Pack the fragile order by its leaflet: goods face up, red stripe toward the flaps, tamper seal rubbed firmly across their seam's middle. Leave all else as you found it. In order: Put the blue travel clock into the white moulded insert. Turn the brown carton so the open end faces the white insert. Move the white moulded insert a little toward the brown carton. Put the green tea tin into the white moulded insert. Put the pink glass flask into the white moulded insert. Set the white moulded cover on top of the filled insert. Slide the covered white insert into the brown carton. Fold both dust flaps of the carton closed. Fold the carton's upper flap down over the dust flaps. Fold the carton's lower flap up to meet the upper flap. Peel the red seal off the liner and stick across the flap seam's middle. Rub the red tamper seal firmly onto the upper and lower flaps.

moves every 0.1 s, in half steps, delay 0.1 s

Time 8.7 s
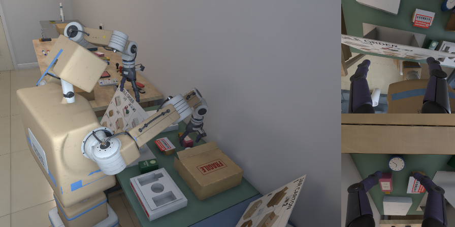C530 R537695514489598517412499452072t500455646i500544647e512613453 L457641537500600500566500425126t500575646i500426647e399571538

hold
hold
hold
hold
R495496496
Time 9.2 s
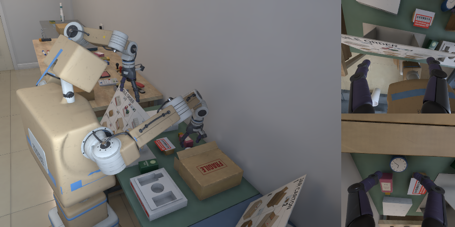C530 R537696515490598518412500452072t500455646i500544647e512615453 L456641537500600500566500425126t500575646i500426647e399571538

hold
hold
hold
R497520495t500503500i500496500
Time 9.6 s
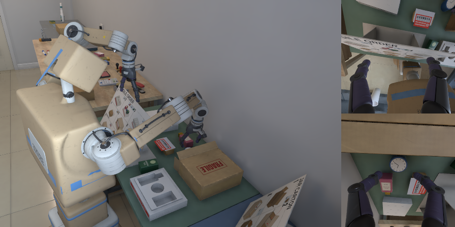C530 R537696515490598518412500452072t500455646i500544647e512614453 L456641537500600500566500425126t500575646i500426647e399571538

R498544493499500502500t500509500i500486499
R498552493t500504500i500493500
R498540496t500499500i500502500
R498522496
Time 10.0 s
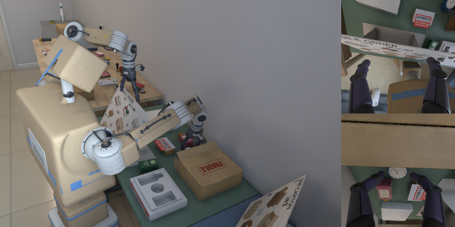C530 R537704514489598518412499452057t500461646i500535646e513619454 L457641537500600500566500425126t500575646i500426647e399571538

hold
Ri500503500
Rt500506500i500494500
Rt500512500i500488500
R497498497t500512500i500488500
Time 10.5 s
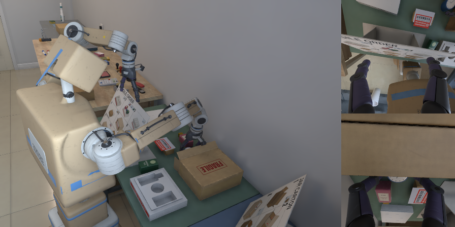C530 R537706514489598518412499452066t500458646i500541647e513621454 L456641537500600500566500425126t500575646i500426647e399571538

Rt500502500i500496500
Rt500509498i500486497
Rt500518495i500473492
Rt500525492i500465487
hold
Rt500526492i500464487
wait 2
R494476495t500525492
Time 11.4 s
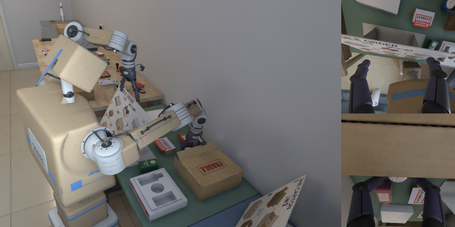C530 R537706514490598518412499452047t500468646i500532646e513621454 L456641537500600500566500425126t500575646i500426647e399571538

R488458493500498500500
R459456477500492500500
R428464459500484500500e533462447
R408466448500480500500e535464438
